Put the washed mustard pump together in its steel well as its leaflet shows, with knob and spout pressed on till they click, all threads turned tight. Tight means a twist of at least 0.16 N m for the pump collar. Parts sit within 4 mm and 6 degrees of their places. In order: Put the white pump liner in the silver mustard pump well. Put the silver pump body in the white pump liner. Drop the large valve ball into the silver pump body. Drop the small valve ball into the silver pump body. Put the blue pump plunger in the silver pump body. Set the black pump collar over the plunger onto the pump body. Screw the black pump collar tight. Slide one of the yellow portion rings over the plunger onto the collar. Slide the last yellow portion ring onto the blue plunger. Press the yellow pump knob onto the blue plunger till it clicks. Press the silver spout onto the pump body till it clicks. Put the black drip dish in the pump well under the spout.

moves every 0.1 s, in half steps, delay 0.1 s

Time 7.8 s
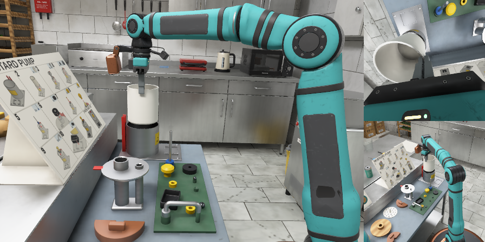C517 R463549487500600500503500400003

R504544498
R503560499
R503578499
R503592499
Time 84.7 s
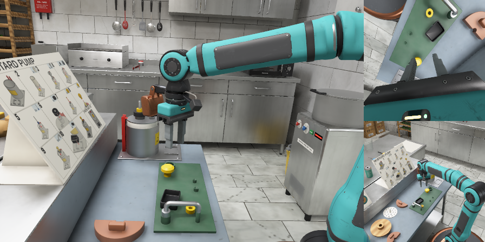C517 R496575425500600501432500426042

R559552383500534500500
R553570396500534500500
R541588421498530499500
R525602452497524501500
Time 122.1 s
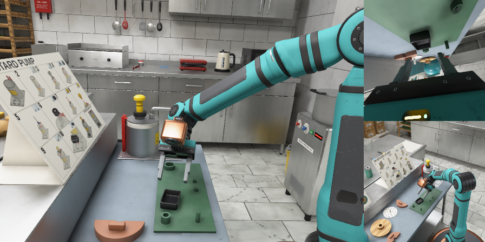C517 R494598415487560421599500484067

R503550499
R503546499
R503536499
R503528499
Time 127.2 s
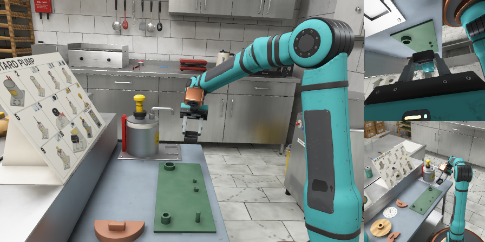C517 R512587483489563423599502488049

R494572606501498496500
R487570602501496496500
R477566595499494497500
R458556573499490497500
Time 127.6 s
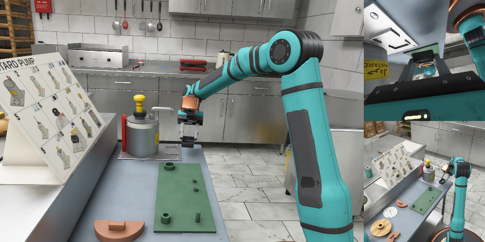C517 R510599500492563423599499489049

R440542547498486499500
R430526518498484499500
R430514501497484501500
R442506493497486501500
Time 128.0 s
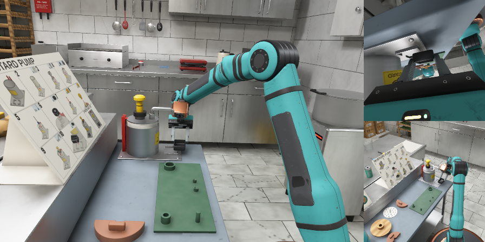C517 R500606508499562422600498497049

R457502493497490501500
R476500493
R488498497
hold
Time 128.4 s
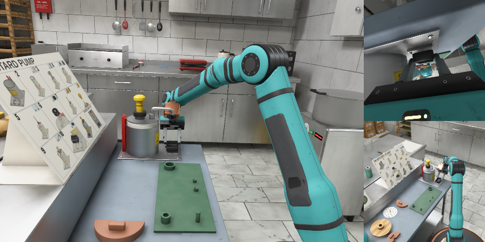C517 R493607507503561421600498502049

hold
hold
R501498498504500498500
R501498498507500493500
R501500498508500491500
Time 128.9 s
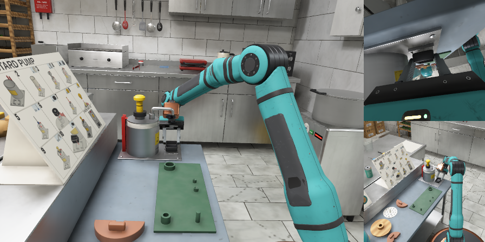C517 R493607507503562421600498502049

R501500498508500488500
R501500496
R497500493
R497498493
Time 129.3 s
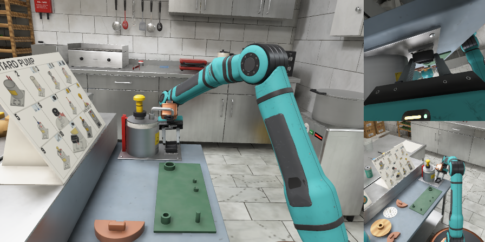C517 R492607506507564424600492502049

R497498493
R501500496498500503500
R501502498494500508500
R503504499492500512500
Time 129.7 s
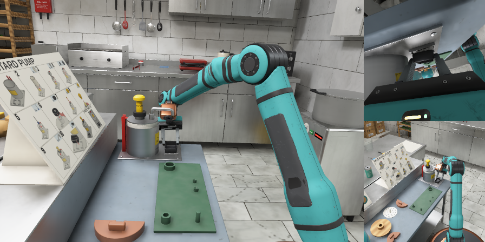C517 R492608506507564423600492502049

R503506499491500513500
R503506502
R503506502496500507500
R503504502
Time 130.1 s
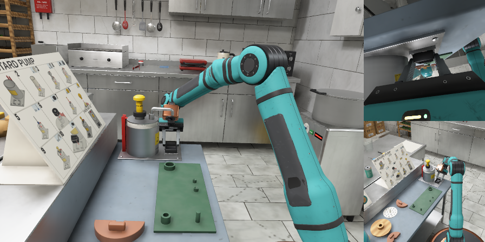C517 R492609506503561421600499503049

hold
R504500501
hold
R503498499
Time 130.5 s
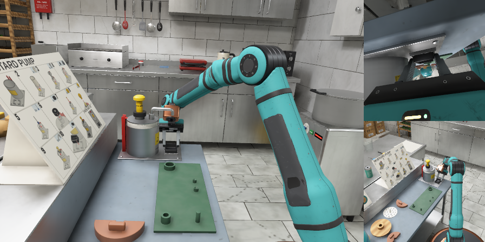C517 R492610506502560420600500503049

hold
hold
R501498498500500500513
hold
hold
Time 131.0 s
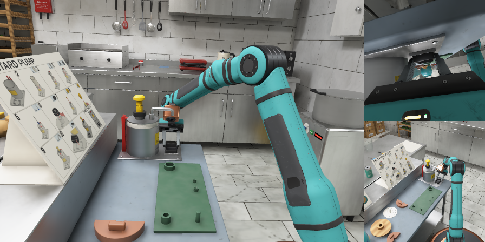C517 R492610506502560420600500503060

R503496499
R502494504503500502500
R503488514506500502500
R503478528512500501500
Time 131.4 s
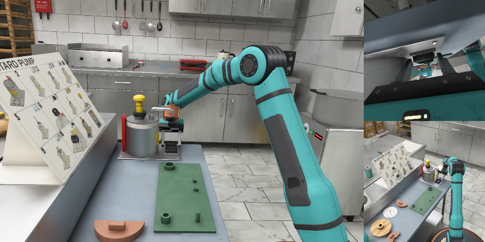C517 R492610507502561421600500503062

R503466545519500501500
R506454559523504501500
R510442567526506501500
R518434570526510501500
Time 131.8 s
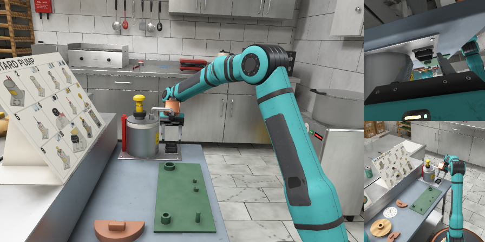C517 R493605514501568427600500502062

R521428569526512501500
R522436560523510498500
R516450544517508499500
R512468529512506501500
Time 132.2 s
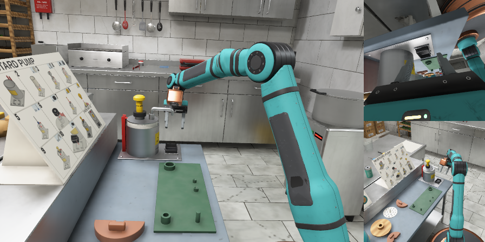C517 R496594525498578437600500496062

R507482514
hold
hold
hold
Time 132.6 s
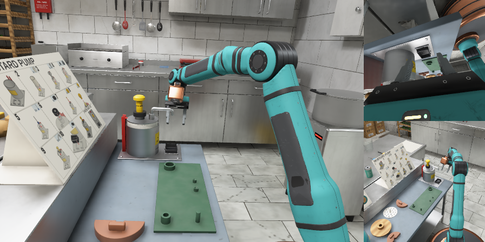C517 R496591528496580440600500494062

hold
hold
hold
hold
